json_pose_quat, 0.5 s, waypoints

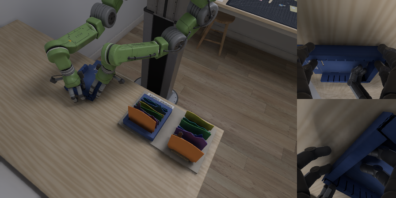R 528 -110 828, 1 19 -98, -67 -73 -15, 50, tips 18 -32 131, 18 34 131, -18 32 130, -18 -34 131. L 438 -48 861, 6 -36 -93, 99 16 0, 116, tips 18 66 147, 18 -66 147, -18 -67 147, -18 66 147. Base. Camera 811 417 1574, -50 -26 -82, -54 84 6
{"right": {"position": [0.528, -0.110, 0.828], "rotation": [0.092, -0.929, 0.358, 0.028], "gripper": 0.050, "thumb": [0.018, -0.032, 0.131], "index": [0.018, 0.034, 0.131], "middle": [-0.018, 0.032, 0.130], "ring": [-0.018, -0.034, 0.131]}, "left": {"position": [0.438, -0.048, 0.861], "rotation": [0.140, 0.638, 0.747, -0.119], "gripper": 0.116, "thumb": [0.018, 0.066, 0.147], "index": [0.018, -0.066, 0.147], "middle": [-0.018, -0.067, 0.147], "ring": [-0.018, 0.066, 0.147]}, "base": [0.000, 0.000, 0.000]}

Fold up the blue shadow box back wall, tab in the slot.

{"right": {"position": [0.528, -0.111, 0.827], "rotation": [0.080, -0.917, 0.390, 0.035], "gripper": 0.032, "index": [0.018, 0.027, 0.130], "middle": [-0.018, 0.033, 0.130], "ring": [-0.018, -0.024, 0.127]}, "left": {"position": [0.435, -0.047, 0.847], "rotation": [0.128, 0.645, 0.744, -0.114], "thumb": [0.019, 0.066, 0.147], "middle": [-0.018, -0.056, 0.149], "ring": [-0.018, 0.056, 0.149]}}
